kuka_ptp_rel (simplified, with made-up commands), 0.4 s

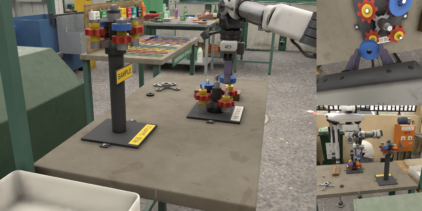R joints -59 101 74 129 71 96 124, 590 -43 998, -1 1 -100, -28 -96 0, 48. Torso joints 615. Base. Camera 793 1013 1265, 2 -94 -33, -100 -2 0

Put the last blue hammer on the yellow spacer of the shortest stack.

PTP_REL {A1 1.68, A2 -0.43, A3 1.86, A4 0.66, A5 1.60, A6 -1.00, A7 -0.63}
GRIP(38.4)
